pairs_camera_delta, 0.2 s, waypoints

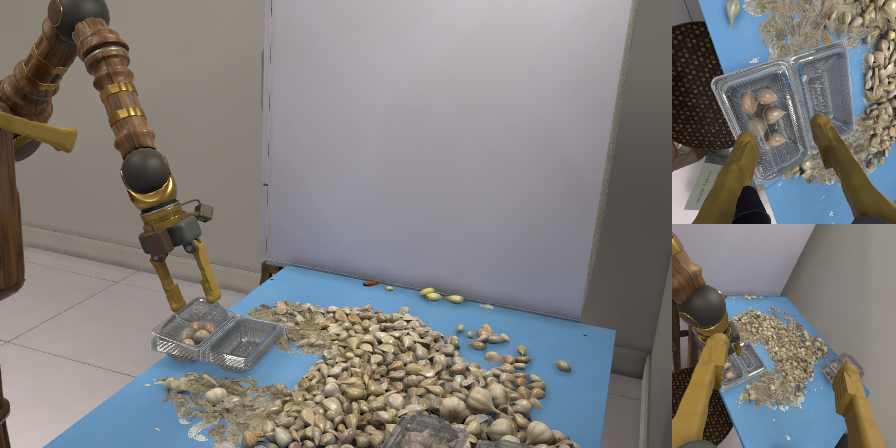R -353 -110 985, 87 25 42, 41 10 -91, 100. L -223 114 1208, 32 93 18, 89 -23 -39, 52. Camera 589, 5 -95 -31

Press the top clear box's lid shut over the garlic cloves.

R: position x=+0 y=+0 z=+0 | L: position x=+9 y=+11 z=+0 grip=-1
